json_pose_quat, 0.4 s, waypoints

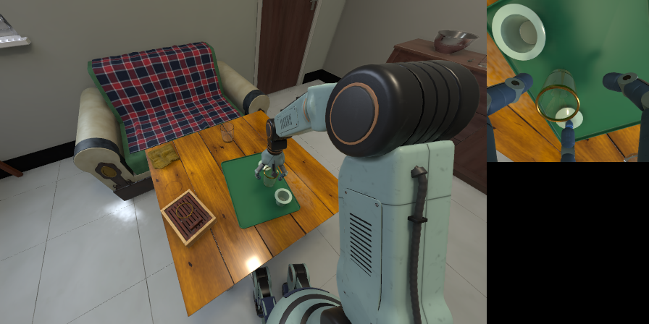R 462 50 832, 0 1 -100, 63 77 1, 88, tips 0 -52 146, 45 26 146, -45 26 146. Base. Camera 53 203 1431, 62 -5 -78, -9 -100 0
{"arm": {"position": [0.462, 0.050, 0.832], "rotation": [0.000, 0.337, 0.942, 0.003], "gripper": 0.088, "thumb": [0.000, -0.052, 0.146], "index": [0.045, 0.026, 0.146], "middle": [-0.045, 0.026, 0.146]}, "base": [0.000, 0.000, 0.000]}

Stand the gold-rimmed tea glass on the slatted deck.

{"arm": {"position": [0.472, 0.030, 0.832], "rotation": [0.004, 0.332, 0.943, 0.004], "index": [0.046, 0.026, 0.146]}}
